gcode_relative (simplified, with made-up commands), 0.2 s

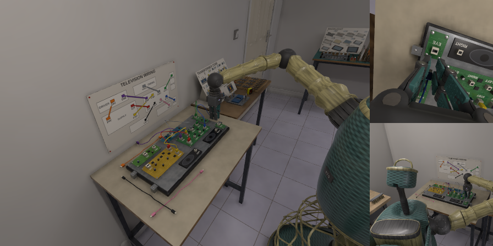R 639 -453 95, -1 0 -100, 43 90 0, 13. Base. Camera 584 549 718, 20 -81 -55, -98 -20 -7

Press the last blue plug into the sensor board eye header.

G91 G1 X-9.1 Y3.5 Z-7.3 A0.0 B0.0 C0.0 S10.1
